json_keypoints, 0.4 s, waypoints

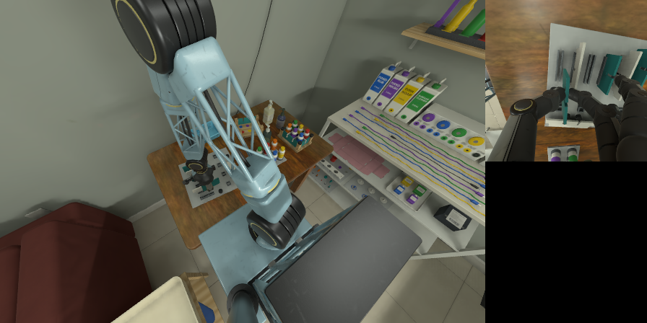R 452 97 131, 9 -1 -100, 100 -4 9, 0, tips 0 -11 175, 30 94 176, 0 11 177, -30 94 176. Camera 0 164 948, 47 -32 -82, -56 -83 0
{"arm": {"points": [441.0, 98.2, 250.8, 441.7, 97.7, 130.4, 461.6, 96.8, 132.2], "thumb": [0.0, -11.2, 174.6], "index": [30.3, 94.3, 176.2], "middle": [0.0, 10.5, 177.0], "ring": [-30.3, 94.4, 176.1]}}

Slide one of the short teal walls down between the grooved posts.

{"arm": {"points": [494.1, -48.0, 284.4, 485.0, -51.0, 164.3, 504.7, -45.9, 164.5], "thumb": [0.0, 21.9, 154.0], "index": [30.3, 94.2, 176.3], "middle": [0.0, -38.5, 140.0], "ring": [-30.3, 94.3, 176.2]}}
